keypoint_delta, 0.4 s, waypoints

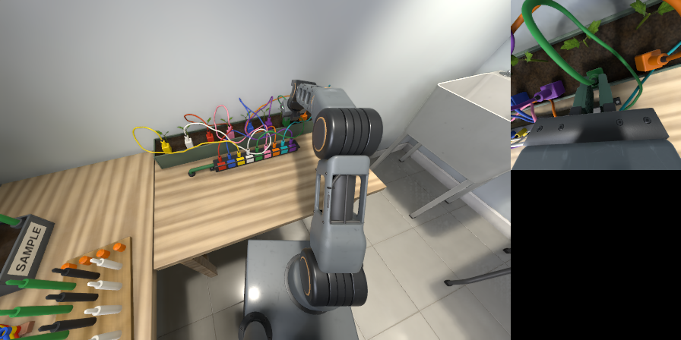R 152 473 671, -9 87 49, 98 -1 19, 13. Base. Head 1 53. Camera 603, 0 80 60, 100 0 0

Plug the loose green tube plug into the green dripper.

R500528505514508489489508484 B500500500
